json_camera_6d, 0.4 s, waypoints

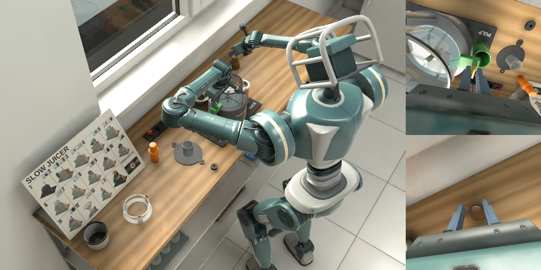R 156 -411 2123, -40 9 91, 78 -50 39, 40. L 50 -134 1791, -10 55 83, -60 63 -50, 13. Base. Camera 2271, 0 -63 -78
{"right": {"position": [0.156, -0.411, 2.123], "rotation": [-0.486, -0.864, -0.133, 0.776, -0.496, 0.389], "gripper": 0.040}, "left": {"position": [0.050, -0.134, 1.791], "rotation": [0.796, 0.542, -0.269, -0.597, 0.631, -0.495], "gripper": 0.013}, "base": [0.000, 0.000, 0.000]}

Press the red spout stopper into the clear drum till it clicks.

{"right": {"position": [0.156, -0.411, 2.123], "rotation": [-0.486, -0.864, -0.133, 0.776, -0.496, 0.389], "gripper": 0.040}, "left": {"position": [0.047, -0.154, 1.766], "rotation": [0.796, 0.542, -0.269, -0.597, 0.631, -0.496], "gripper": 0.013}, "base": [0.000, 0.000, 0.000]}
